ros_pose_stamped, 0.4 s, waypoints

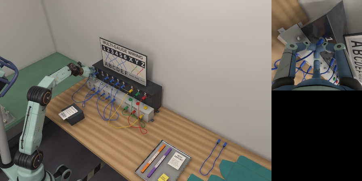R 710 201 157, 79 0 -61, 31 -87 40, 1, tips 0 -10 132, 4 2 130, -9 5 133. Base. Camera -169 -971 1186, 58 49 -65, 63 -78 -3
pose: {position: {x: 0.7101, y: 0.2005, z: 0.1574}, orientation: {x: 0.867, y: 0.232, z: 0.425, w: 0.114}}
gripper: {position: 0.0009}
thumb: {thumb_x: 0.0000, thumb_y: -0.0101, thumb_z: 0.1325}
index: {index_x: 0.0041, index_y: 0.0024, index_z: 0.1298}
middle: {middle_x: -0.0092, middle_y: 0.0049, middle_z: 0.1328}
base: {forward: 0.0000, left: 0.0000, turn_left: 0.000}

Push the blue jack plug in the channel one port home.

pose: {position: {x: 0.7201, y: 0.2000, z: 0.1550}, orientation: {x: 0.867, y: 0.232, z: 0.426, w: 0.114}}
gripper: {position: 0.0000}
thumb: {thumb_x: 0.0000, thumb_y: 0.0004, thumb_z: 0.1254}
index: {index_x: -0.0055, index_y: -0.0032, index_z: 0.1222}
middle: {middle_x: 0.0053, middle_y: -0.0034, middle_z: 0.1219}
base: {forward: 0.0002, left: 0.0000, turn_left: 0.000}
